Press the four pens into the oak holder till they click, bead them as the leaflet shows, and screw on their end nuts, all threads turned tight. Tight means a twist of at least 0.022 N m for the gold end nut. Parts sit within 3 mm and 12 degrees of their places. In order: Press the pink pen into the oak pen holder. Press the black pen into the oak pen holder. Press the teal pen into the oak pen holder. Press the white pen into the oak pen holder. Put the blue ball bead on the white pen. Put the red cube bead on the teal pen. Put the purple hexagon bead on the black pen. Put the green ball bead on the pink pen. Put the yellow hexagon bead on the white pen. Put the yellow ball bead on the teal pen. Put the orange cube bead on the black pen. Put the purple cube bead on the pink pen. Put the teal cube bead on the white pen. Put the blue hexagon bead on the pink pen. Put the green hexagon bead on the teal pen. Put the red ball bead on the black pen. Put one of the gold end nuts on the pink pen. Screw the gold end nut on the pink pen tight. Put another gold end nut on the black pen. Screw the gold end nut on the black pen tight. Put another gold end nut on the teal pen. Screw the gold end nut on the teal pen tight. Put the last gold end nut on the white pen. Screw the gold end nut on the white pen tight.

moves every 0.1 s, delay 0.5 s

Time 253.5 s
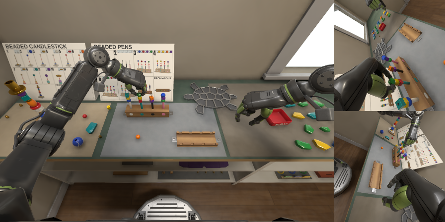C550 R570595320500600499406500535016t515525624i515569625m507543574r490540566l479539559e632550251 L469604362500597524400500501007t514469624i515439626m507456568r490459561l479459555e409585296 E500550

L500499499500499499500t500498500i500502500
L500499499500498499500t499501500i500499500
L499499499500498499500t499503500i500497500
Lt499505499i499495499
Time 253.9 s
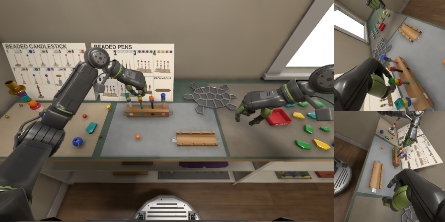C550 R570595320500600499406500535016t515525624i515569625m507543574r490540566l479539559e632550251 L469604362500597524400500501007t514469625i515439626m507456568r490459561l479459555e409585296 E500550

Lt500507499i499492499m500500502r500500502l500500502
Lt501503499i500494499m500501504r500502503l500502503
L499498499t501501500i500497500r500502503
L499490498501501501500t501501500i500498500m500501504r500501503l500501503
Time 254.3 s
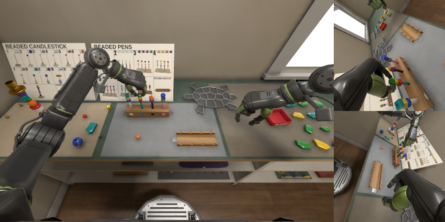C550 R570595320500600499406500535016t515525624i515569625m507543574r490540566l479539559e632550251 L469604362500597524400501499008t514470625i515438626m506456568r490459561l479459555e409586296 E500550

L498479497501502501500m500500502
L488476488499497500500m500500502
L476479476497490499500r499500501
L466486468497485498500
